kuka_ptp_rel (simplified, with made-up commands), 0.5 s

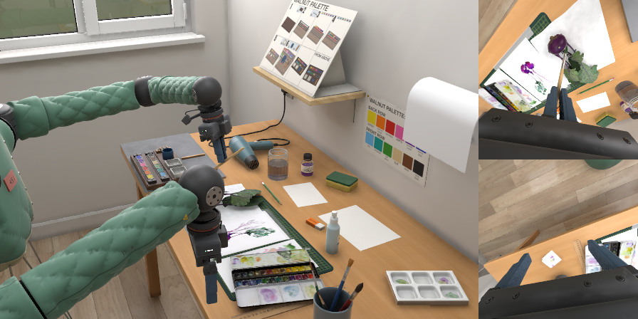R joints 99 85 -83 110 96 -104 25, 608 -608 190, 0 0 -100, 0 100 0, 110. L joints 90 25 -75 102 86 -94 34, 760 -56 192, 16 -15 -98, 67 75 -1, 6. Torso joints 459. Base. Camera 483 -1450 857, 21 88 -43, 97 -24 -2

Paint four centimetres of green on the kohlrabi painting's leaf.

R: PTP_REL {A1 -0.05, A2 0.02, A3 -0.03, A4 0.17, A5 -0.06, A6 0.09, A7 0.13}
L: PTP_REL {A1 1.27, A2 -12.08, A3 -2.01, A4 -14.87, A5 -4.45, A6 -0.62, A7 11.52}
L: GRIP(0.3)
SET_torso({t1 1.7})
